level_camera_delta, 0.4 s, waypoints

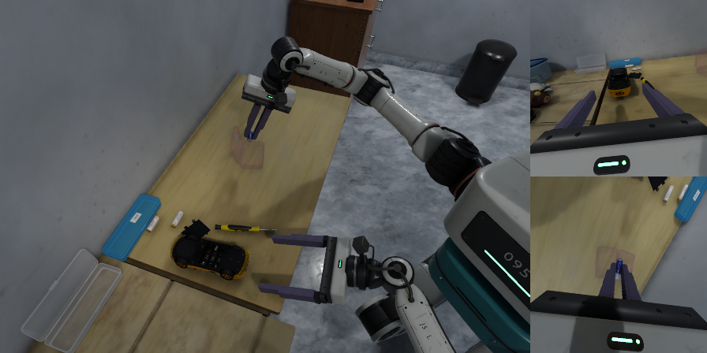R -35 654 733, -34 94 1, -94 -34 4, 13. L 20 699 356, -94 26 24, 25 0 97, 110. Camera 778, 1 75 66, 100 -1 0

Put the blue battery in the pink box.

R506507521500500500487 L500500500500500500500
